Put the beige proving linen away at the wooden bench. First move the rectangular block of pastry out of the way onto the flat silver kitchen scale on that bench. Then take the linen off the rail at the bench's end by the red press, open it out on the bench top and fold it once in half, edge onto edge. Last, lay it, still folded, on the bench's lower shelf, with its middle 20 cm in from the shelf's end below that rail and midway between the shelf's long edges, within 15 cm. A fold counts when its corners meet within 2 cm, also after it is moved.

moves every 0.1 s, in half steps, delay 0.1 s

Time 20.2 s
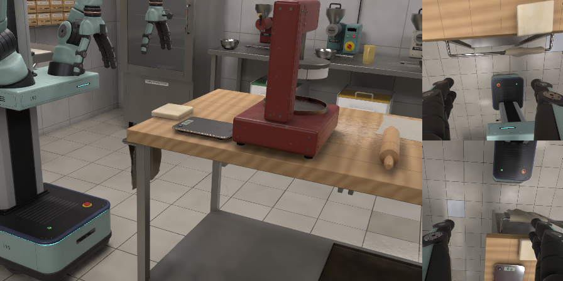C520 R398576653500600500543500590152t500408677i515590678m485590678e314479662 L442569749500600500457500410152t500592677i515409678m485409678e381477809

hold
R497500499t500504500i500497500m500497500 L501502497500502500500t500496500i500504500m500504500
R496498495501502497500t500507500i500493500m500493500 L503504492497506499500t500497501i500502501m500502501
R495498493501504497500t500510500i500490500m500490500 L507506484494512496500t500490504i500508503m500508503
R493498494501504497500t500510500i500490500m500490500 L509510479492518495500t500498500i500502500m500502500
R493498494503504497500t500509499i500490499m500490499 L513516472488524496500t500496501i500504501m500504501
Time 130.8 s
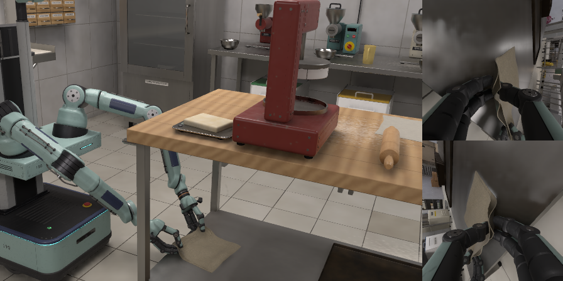C520 R475782688579561503439579498000t500488678i515508678m485506679e369674653 L501783728548561437538421452000t500512678i515492679m485493678e435662800

hold
Rt500524488i500482492m500482491 Li500518491
Rt500516491i500489494m500489494 Lt500483491i500511494m500509495
R499498498t500501497i500503498m500504498 L503498501t500499496i500497497m500496498
Rt500491499i500512500m500514500 Lt500510498i500487499m500487500
R499498498t500489499i500513500m500515500 Lt500512499i500486500m500486501
Rt500489501i500511501m500513501 Lt500511501i500488501
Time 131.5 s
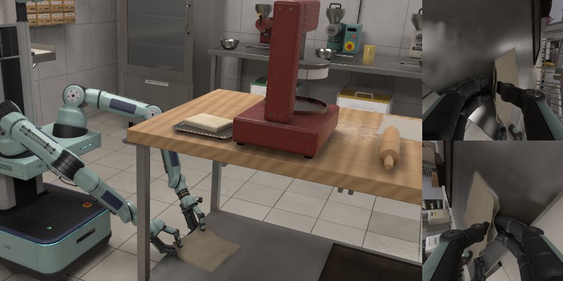C520 R474782687579561503439579498013t500481676i515517678m485517678e369674653 L501782728548561438538421452012t500519676i515484677m485484677e435662800

Rt500495500i500505500m500505500 Lt500504501m500493501
Rt500499500m500503500 Li500494501m500494501
Li500494501m500494501
R501500502i500503501 L498502501i500494501m500494501
R500498500m500503501 L498502501i500494501m500494501
R500496500i500503501 L498500501m500494501
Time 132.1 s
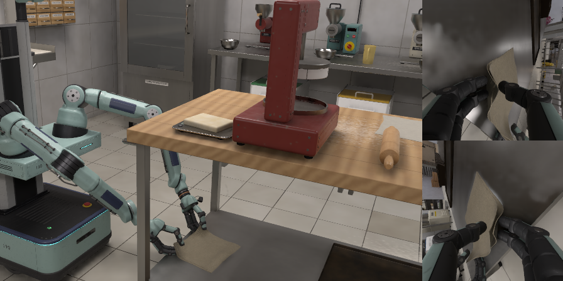C520 R475782687579561503439579498022t500476676i515521678m485521678e369673653 L501781728548561438538421452021t500523677i515479678m485479678e435661800

R499494498 L499498503i500495501
R492494497i500501500m500500501 L497498510
R483496494i500499500m500499500 L492498518i500497501m500497501
R470498490 L487498528
R462498489 L482498537i500500501m500500501
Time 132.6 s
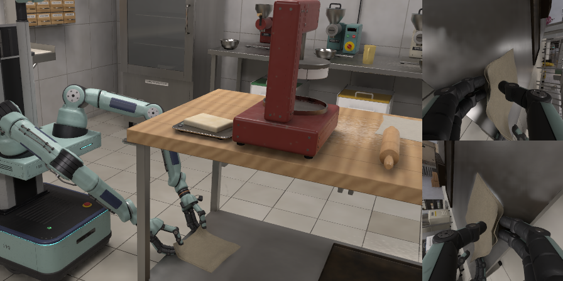C520 R472781686579561503439579498024t500476676i515523678m485523679e367672649 L500781731548562438538421451025t500523677i515475678m485475678e435659802

R455496489e481486469 L480496542500500500500i500501500
R451494489e481484469 L477494545i500503500m500502500
R446488493e477484464 L470488546i500503499m500503499
R438480496e471480458 L463478549m500503499
R434466506 L452464548
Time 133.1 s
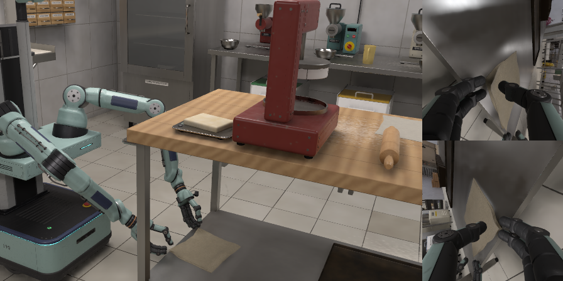C520 R459778684579561503439579498023t500476676i515522678m485522678e361668640 L494779743549562438538421451024t500523677i515477678m485477679e436652810

R430454512 L445452547
R425444518 L440444545
R427440522 L437440542
R434440523e482460475 L439440536
R444448522 L448448531
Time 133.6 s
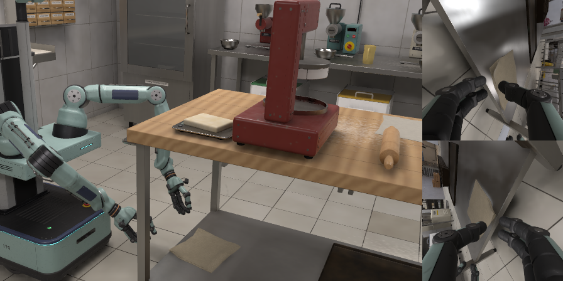C520 R440765688579561503439579499023t500476676i515522678m485522678e354658630 L478765755549562438538421451023t500523677i515478678m485478678e435634819

R460462518 L461462521
R475476512 L475476512
R488488507 L489490504
hold
L500500500
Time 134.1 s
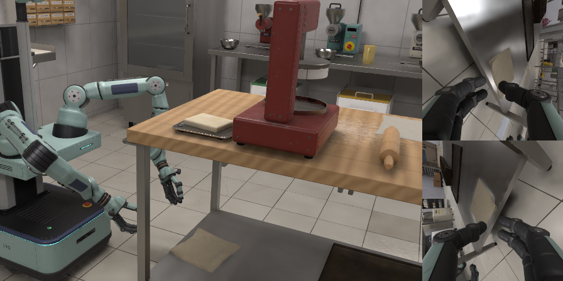C520 R432757691579561503439579498023t500476676i515522678m485522678e352655628 L471758759549562438538421451023t500523677i515478678m485478678e434628822

hold
hold
L510502492503502501500
L521504483505506502500
L537508469508510505500e502496478
L549514460512512508500e504502471
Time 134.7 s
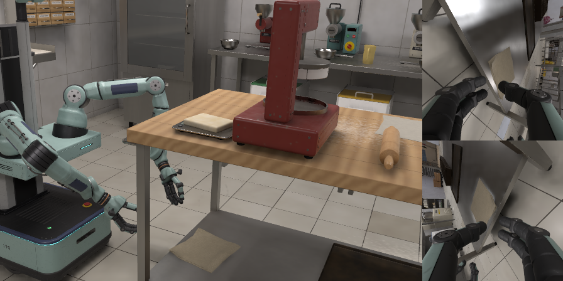C520 R432757691579561503439579499023t500476676i515522678m485522678e352655628 L474758757546564438537423448023t500523677i515478678m485478678e434628819

L558516450514514509500e505510468
L561516447514516509500e504516473
L552516452514514509500e505526481
L541512461511510506500
L531510469508508503500
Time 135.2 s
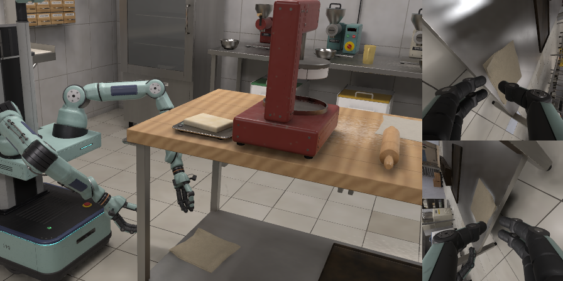C520 R432757691579561503439579498023t500476676i515522678m485522678e352655628 L488763744532574441535433435023t500523677i515478678m485478678e436633813

L528510472508506503500e503514463
L527510470508506503500e500502429
L530512461508508503500
L534516455510508505500
L536518448511510506500
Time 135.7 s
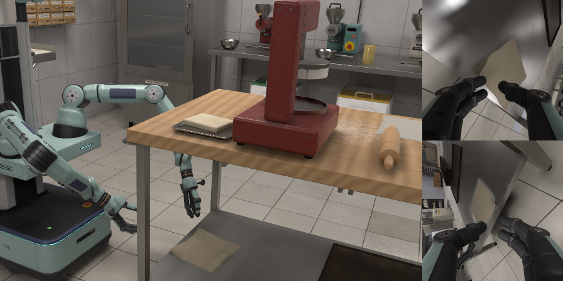C520 R432757691579561503439579498023t500476676i515522678m485522678e352655628 L495766735525579444533439428023t500523677i515478678m485478678e435637794

L533518447510510505500
L529518452510508503500
L522514463509504501500
L514508475507502502500
L506504489
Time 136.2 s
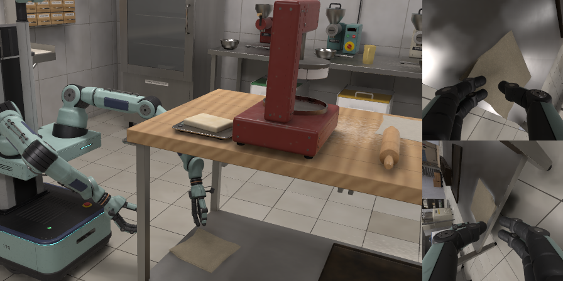C520 R432757691579561503439579499023t500476676i515522678m485522678e352655628 L502771723518585450529447421023t500523677i515478678m485478678e431648773

L501502497500500500500
hold
hold
hold
L499506498
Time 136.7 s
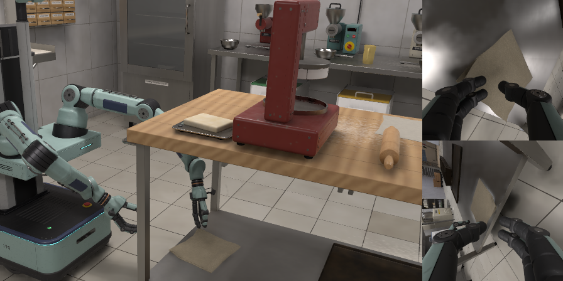C520 R432757691579561503439579499023t500476676i515522678m485522678e352655628 L503771723518585450529447420023t500523677i515478678m485478678e431648773

L498516494
L496530495
L493538498
L493536505
L490530513
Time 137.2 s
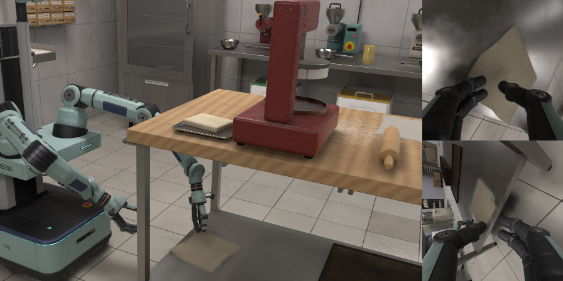C520 R432757691579561503439579499023t500476676i515522678m485522678e352655628 L501779722518585450529447420023t500523677i515478678m485478678e430655773

L490520519
L489512521
L492508523
L492506523
L494506517
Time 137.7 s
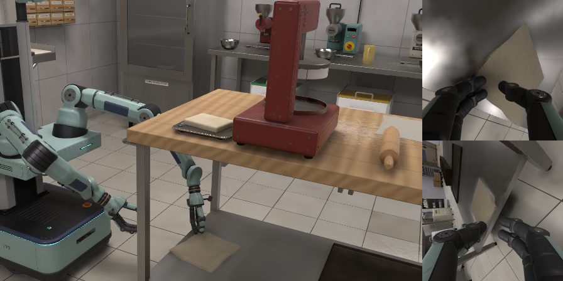C520 R432757691579561503439579499023t500476676i515522678m485522678e352655628 L499783727518585450529447420023t500523677i515478678m485478678e432655778

L496506512
L497506508
L498506505
hold
hold
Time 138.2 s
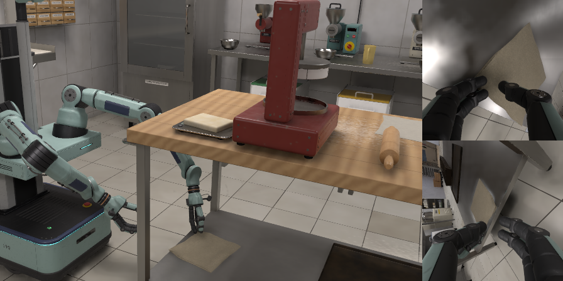C520 R432757691579561503439579499023t500476676i515522678m485522678e352655628 L499783729518585450529447420020t500523677i515480677m485480677e432655779

Lm500497501
Li500497501
Lm500496501
hold
Li500496502m500495502
L498500501
L498494501
L498486501m500495501
L499472503i500497501
L495458510497498499500i500500499m500500499
